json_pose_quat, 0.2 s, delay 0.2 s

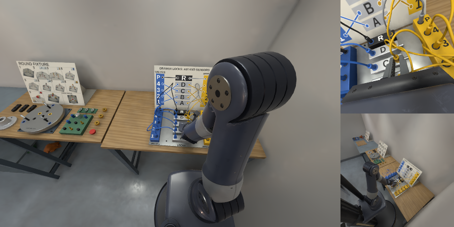R 429 72 61, 71 -5 -70, -8 -100 -1, 14. Base. Camera 16 158 662, 63 4 -78, 6 -100 0
{"arm": {"position": [0.429, 0.072, 0.061], "rotation": [0.013, 0.921, -0.037, 0.388], "gripper": 0.014}, "base": [0.000, 0.000, 0.000]}

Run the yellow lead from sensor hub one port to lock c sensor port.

{"arm": {"position": [0.427, 0.072, 0.061], "rotation": [0.015, 0.920, -0.040, 0.389], "gripper": 0.028}}
